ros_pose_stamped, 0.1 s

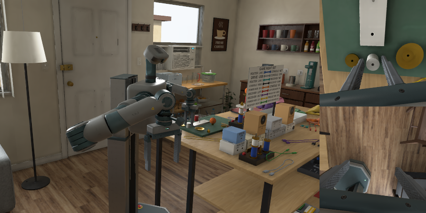R 284 -544 234, 0 0 -100, -63 -78 0, 128. L 198 583 47, 0 0 -100, 94 -35 0, 48. Base. Camera 535 -1494 712, -26 93 -24, 96 28 3
right_pose: {position: {x: 0.2844, y: -0.5436, z: 0.2339}, orientation: {x: 0.943, y: -0.334, z: 0.002, w: 0.002}}
right_gripper: {position: 0.1280}
left_pose: {position: {x: 0.1982, y: 0.5830, z: 0.0470}, orientation: {x: 0.822, y: 0.570, z: -0.001, w: 0.001}}
left_gripper: {position: 0.0478}
base: {forward: 0.0000, left: 0.0000, turn_left: 0.000}

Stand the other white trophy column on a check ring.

right_pose: {position: {x: 0.2845, y: -0.5436, z: 0.2339}, orientation: {x: 0.943, y: -0.334, z: 0.001, w: 0.002}}
left_pose: {position: {x: 0.1984, y: 0.5829, z: 0.0467}, orientation: {x: 0.822, y: 0.570, z: 0.000, w: 0.000}}
left_gripper: {position: 0.0248}
base: {forward: 0.0000, left: 0.0001, turn_left: 0.000}
